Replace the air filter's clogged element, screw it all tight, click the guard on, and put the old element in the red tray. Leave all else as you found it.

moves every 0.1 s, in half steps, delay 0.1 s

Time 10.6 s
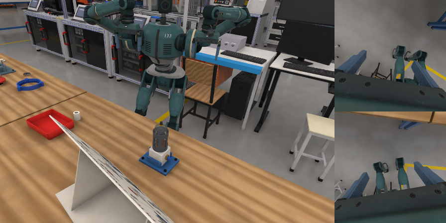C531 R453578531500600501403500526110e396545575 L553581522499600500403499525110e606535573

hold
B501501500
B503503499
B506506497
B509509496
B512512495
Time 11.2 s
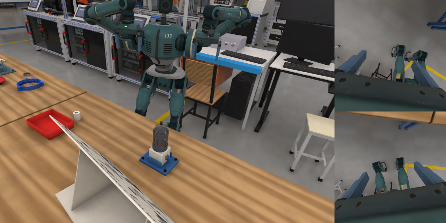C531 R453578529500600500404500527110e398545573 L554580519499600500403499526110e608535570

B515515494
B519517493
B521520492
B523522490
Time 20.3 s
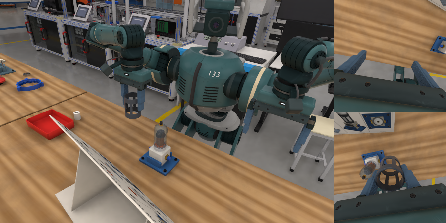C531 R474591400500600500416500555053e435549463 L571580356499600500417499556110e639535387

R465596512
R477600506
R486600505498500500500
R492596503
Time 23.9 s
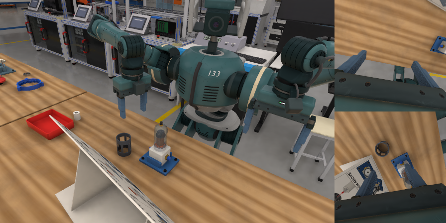C531 R480592398500600500588500547068e443537462 L571581356499600500417499556110e639535387

R561490482500614500500e554456478
R564498481500614500500e560458476
R564506481498612500500e562462476
R553520484498612500500e558468480
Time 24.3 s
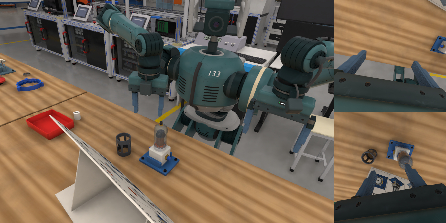C531 R494591394500600500594500465068e456528457 L572581356499600500417499556110e639535387

R541534489500614498500e553474486
R523552494500614498500e545480489
R508566497500612500500e539484489
R500570500500608500500
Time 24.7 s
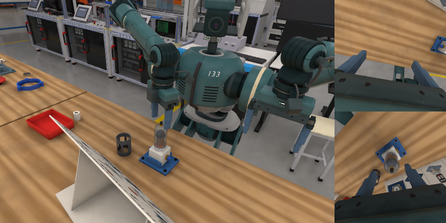C531 R501600392500600500535500406068e467523454 L572581356499600500417499556110e639535387

R498568500498602500500
R500554502498582500500
R500538502500556500460
R500520500500530500460
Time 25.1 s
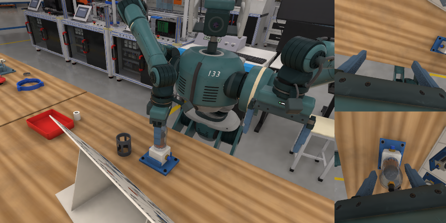C531 R501613392500600500469500405068e474522451 L572581356499600500417499556110e639535387

R500506500500512500460
R500500500500502500460
R500500500500500500460
R500500504500498500490
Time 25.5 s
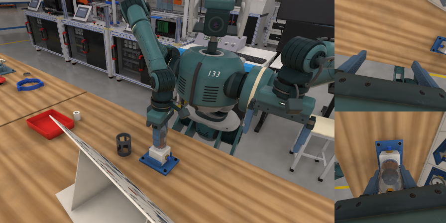C531 R501615391500600499460499409044e474522451 L571581356499600500417499556110e639535387

R500500504500498500490
R500500504500498500490
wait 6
R502500504500482500500
R502500504500460500500
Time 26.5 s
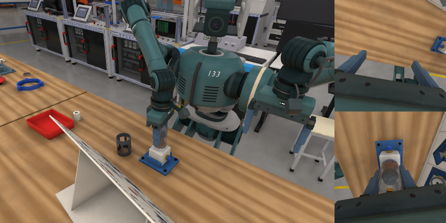C531 R501615391500600499463499407044e474522451 L572581356499600500417499556110e639535387

R502500504500424500500
R502500504500394500500
R502500504500382500500
R504500506500380500500
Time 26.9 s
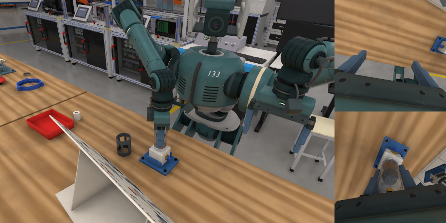C531 R501615391500600499530499404044e465527449 L571581356499600500417499556110e639535387

R504498506500382500500
R503498508500382500500e466530494
R501498508500380500500e470530494
R501498508500380500500e470532494
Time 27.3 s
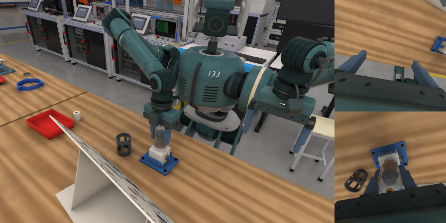C531 R501615391500600500592500461044e458534447 L571581355499600500417499556110e639535387

R501498508500382500500
R501498508500382500500
R499498508500382502500
R499498508500380502500e480528497
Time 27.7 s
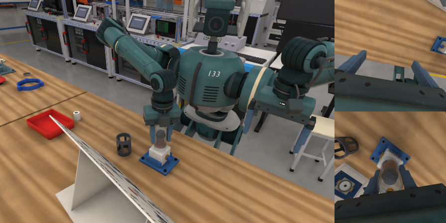C531 R502615391500600500589500545044e452542445 L572581356499600500417499556110e639535387

R499498508500380502500e482526497
R497498508500382502500e482528497
R497498508500382502500e484528497
R498498506498382502500e484526499
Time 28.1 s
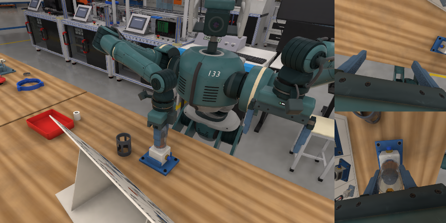C531 R502615391500600500522500598044e449548444 L572581356499600500417499556110e639535387

R498498506498382502500
R498498504498382500500
R498498504498382500500e490520499
R498498502498382500500
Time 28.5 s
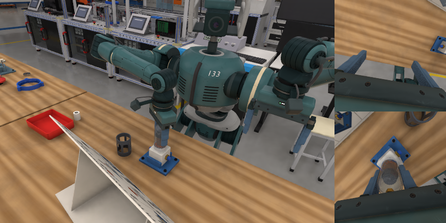C531 R502615392500600501440500580044e447554443 L571581356499600500417499556110e639535387

R498498502498382500500
R498496500498382500500
R500496500498382500500
R500496500498386500500e494514500
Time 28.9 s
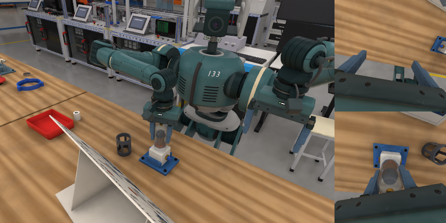C531 R501615392500600501400500504044e445559442 L571581356499600500417499556110e639535387

R500496500498402500500
R502496500498422500500
R502496500498454500500
hold
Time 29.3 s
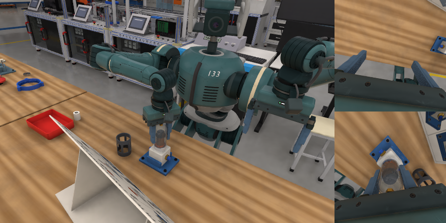C531 R501615392500600501413500451044e445561441 L571581356499600500417499556110e639535387

hold
hold
R500500500500500500500
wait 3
R500500500500500500514
R500500500500500500512
hold
hold
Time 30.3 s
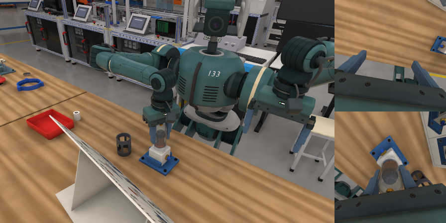C531 R501615392500600501415500448044e445562441 L571581356499600500417499556110e639535387

hold
hold
R502500500498512500500
R502498500498540500500
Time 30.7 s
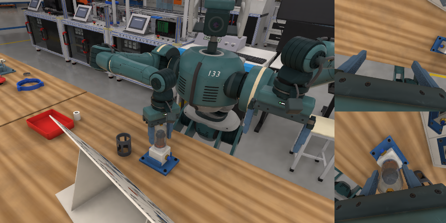C531 R501615392500600501414500449056e445562441 L571581356499600500417499556110e639535387

R502498500500566498500
R502498500500588498500
R500498500500604500500e504478506
R500500500500608500500
